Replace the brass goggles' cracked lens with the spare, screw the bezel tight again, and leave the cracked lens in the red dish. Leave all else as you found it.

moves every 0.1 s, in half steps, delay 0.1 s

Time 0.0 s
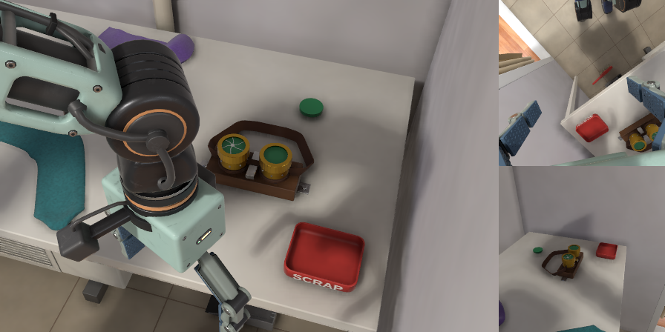C549 R484638325500600500424500565138e410525301

hold
B504500500
B514500500
B527500500
B541500500
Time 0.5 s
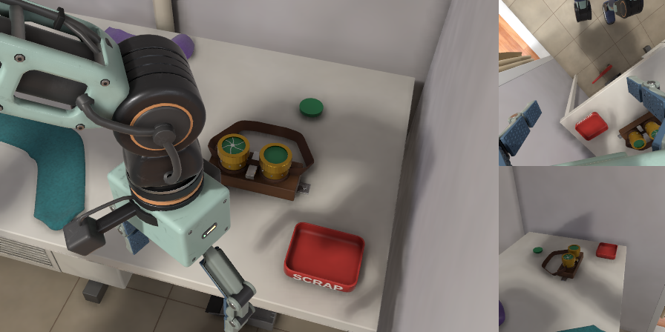C549 R486637327501600501424500565138e411525303

B551500500
B558500500
B562500500
B561501500
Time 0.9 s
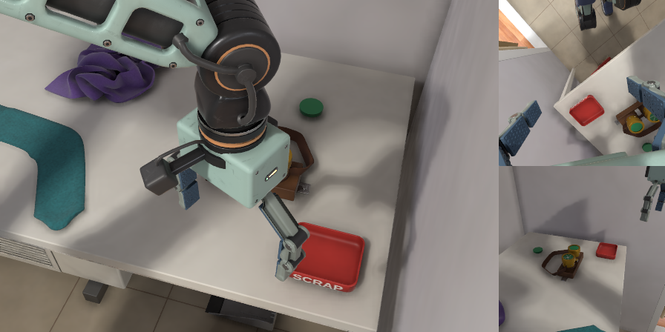C549 R501638345501600500424500565138e425525319

B558501500
B552500500
B543500500
B531500500
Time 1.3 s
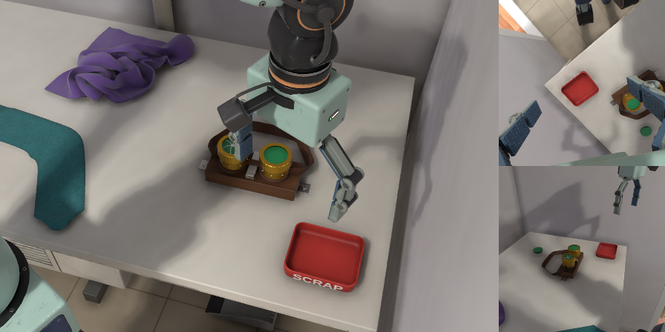C549 R517638364500600500424500565138e441525338

B518500500
hold
hold
hold
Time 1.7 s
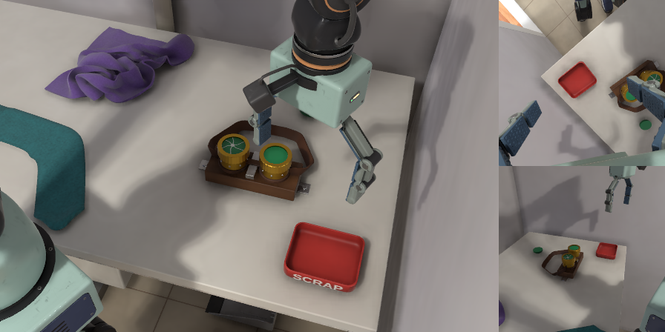C549 R521638368500600500424500565138e447525345

hold
hold
hold
R495504507500518500460
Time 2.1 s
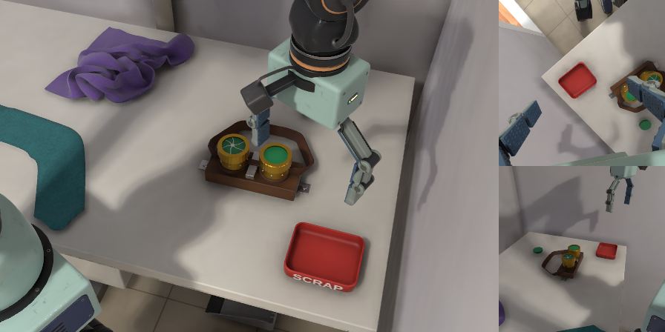C549 R521638368500600500424500565138e447525345

R492510518500538500460
R488516528500550500460
R485520534500556500460
R482522540500562500460
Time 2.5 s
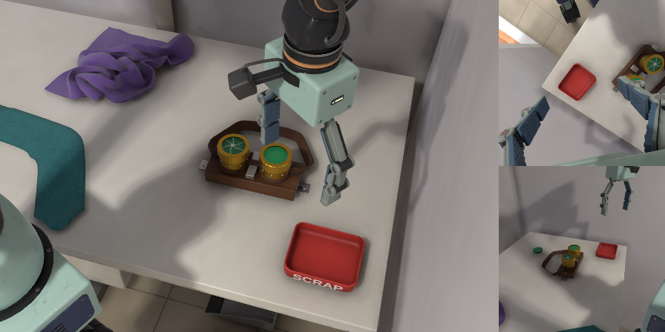C549 R519640373500600500446500584110e447526346

R480526546500570500464
R480528546500574500500
R480526546500578500500
R478526547500582500500
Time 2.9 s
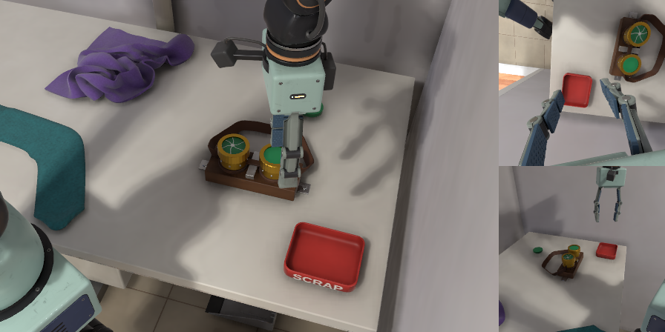C549 R514646382500600500496500600066e449526350

R478526547500584500500
R480526546500588500500
R480526546502588499500
R478528547502588499500
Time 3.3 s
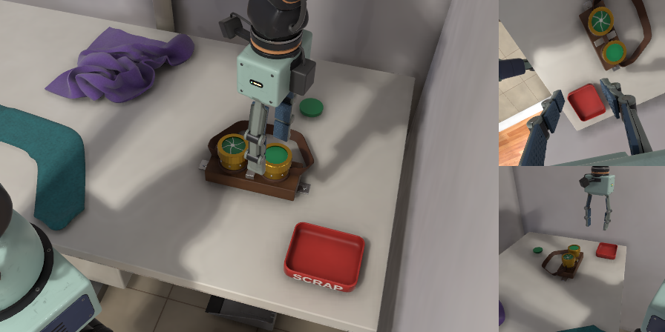C549 R510652392500600499557501582066e450528356

R478526547500588500500
R478526547500588500500
R479526549499588498500
R480526546499584498500
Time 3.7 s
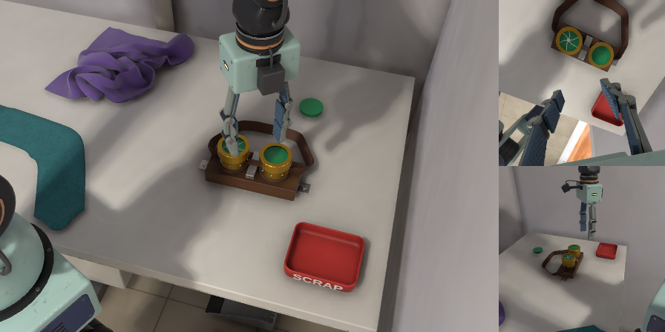C549 R505658402500600500595501531066e450530364

R478526547502580499500
R478526547502576499500
R480526546500572500500
R483524542500566500500
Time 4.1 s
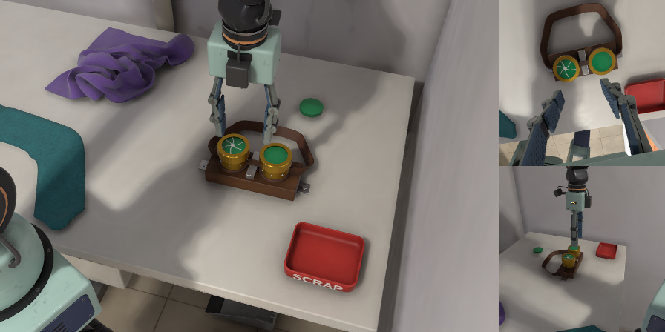C549 R500663413500600500596500472066e448533374

R484522537500560500500
R486516529502552499500
R490512522502544499500e480512530
R494506513500526500500
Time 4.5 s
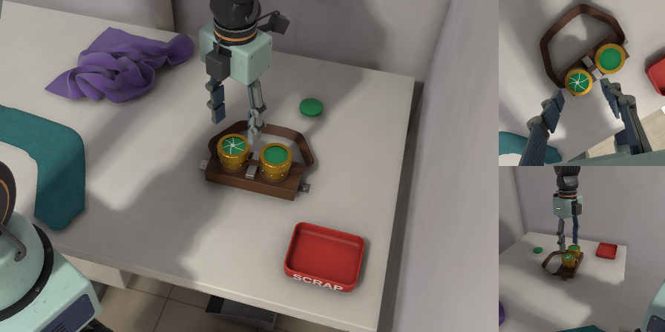C549 R497668420500600500575500434066e446537382

hold
hold
hold
hold
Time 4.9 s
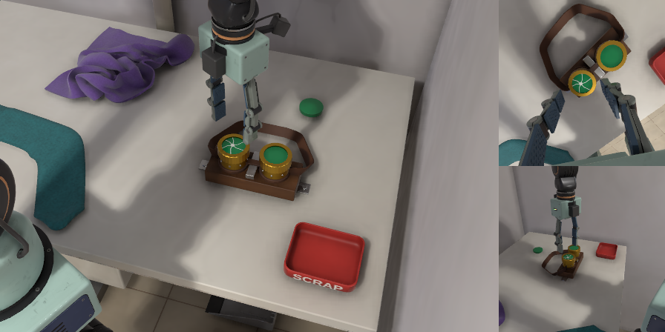C549 R496668421499600500570500429066e444538385

hold
R499526498e497514520
R497554499e496528541
R497564499e501534546
R499552498e505528534
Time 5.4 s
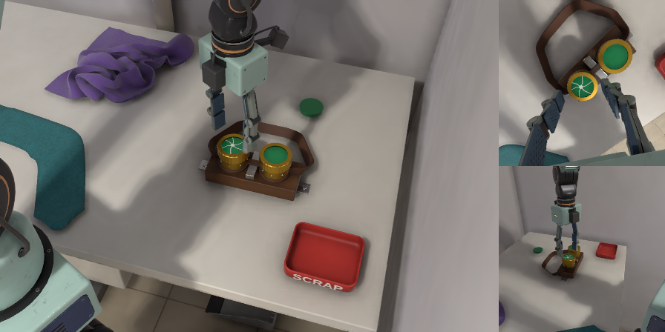C549 R496675421499600500570500429066e443542389

R498532497e507516517
R500512500
R500502500
hold
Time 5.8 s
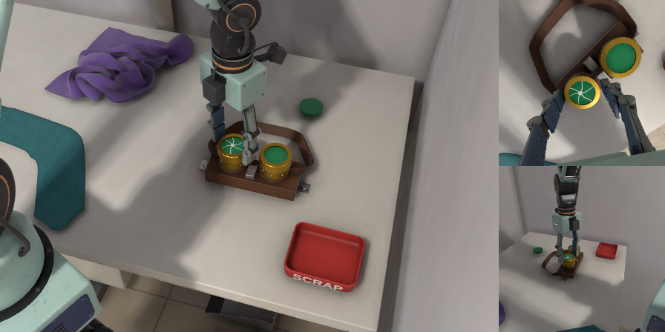C549 R496681420499600500570500429066e444546394

R500500500500500500479
hold
hold
hold
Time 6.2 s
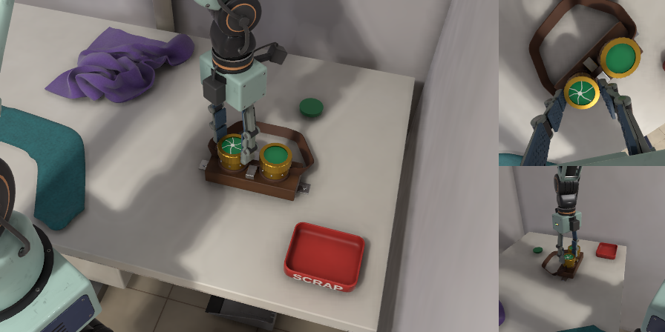C549 R496681420500600500570500429058e445546394

hold
hold
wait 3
R498500501500470500500
R498500501500436500500
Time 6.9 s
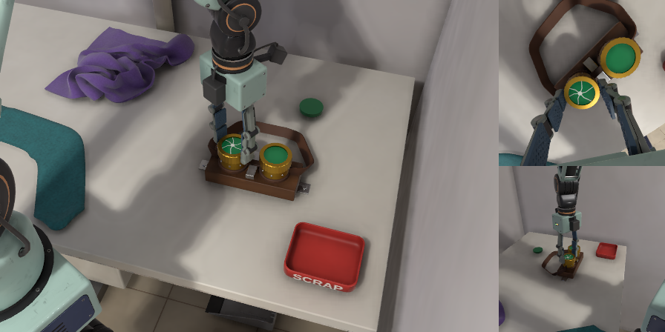C549 R496681420500600500572500431058e445546394

R498500501502412499500
R498500501502400499500
R500500500500394500500
R500500500501392502500
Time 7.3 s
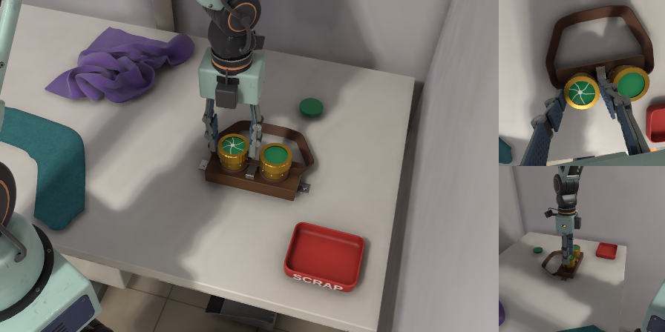C549 R496681420500600500600500491058e449544390

R500500500501394502500
R500500500501392502500
R500500500501392502500
R500500500499394503500
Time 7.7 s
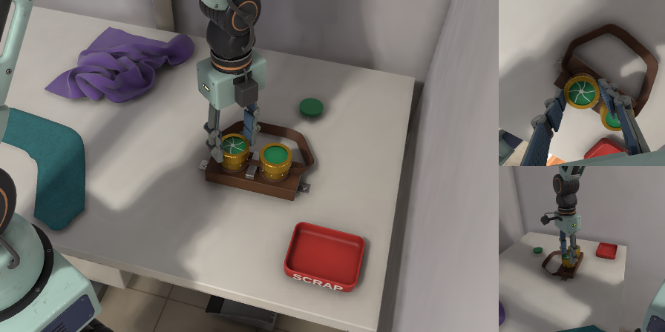C549 R496681420500600500568500573058e456542383

R500500500499394503500
R500500500499394503500e534500474
R500500500498394501500
R500500500498394501500
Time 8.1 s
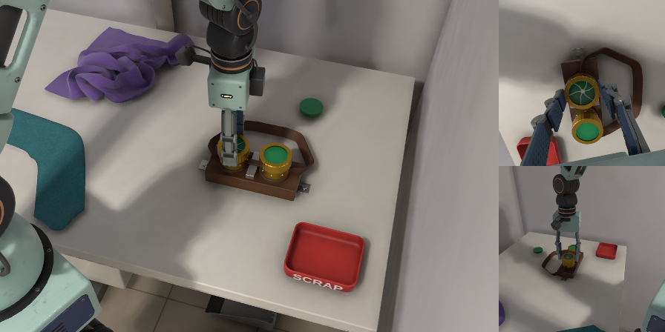C549 R496681420500600500505500600058e460542379

R500500500498392501500
R500500500498394501500
R500500500500394500500
R500500500500394500500
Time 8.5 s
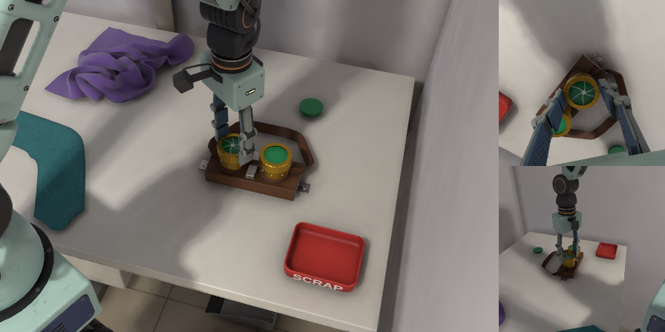C549 R496681420500600500424500565058e468542373

R500500500500394500500
R500500500498394501500e534510471
R500500500498392501500
R500500500501394502500
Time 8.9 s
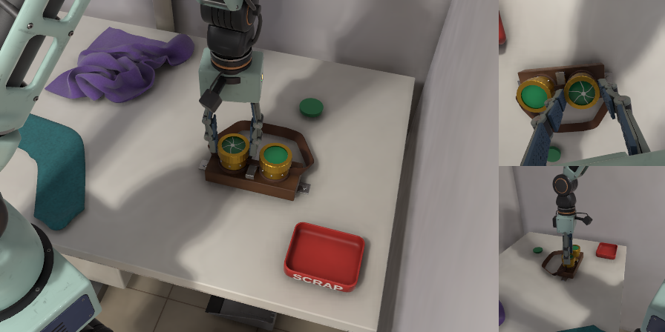C549 R496681420500600499400500500058e472543369

R500500500501394502500
R500500500499392503500
R500500500499394503500
R500500500499394503500
